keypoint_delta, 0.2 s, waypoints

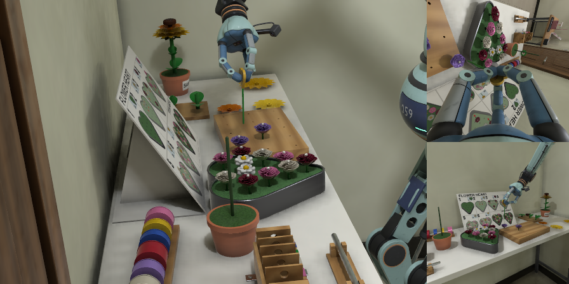R 34 442 1479, 7 64 -76, -46 -66 -60, 1, tips 0 -8 144, 6 0 145, -9 6 147. Base. Camera 1442, -3 37 93, 100 8 0

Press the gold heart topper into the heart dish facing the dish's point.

R511500449510518516485482484t500521486i471487475m531480473
